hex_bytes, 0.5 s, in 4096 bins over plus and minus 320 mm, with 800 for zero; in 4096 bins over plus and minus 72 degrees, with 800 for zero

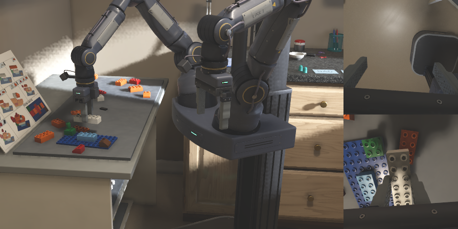R -303 555 1486, 0 100 0, 28 0 96, 30. L 107 391 1055, 0 100 0, -41 0 91, 110. Base. Camera 632, 0 34 94, 100 -1 0

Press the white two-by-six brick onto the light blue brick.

75367C82C7F38007B3FF18007FC801800800800000800800800
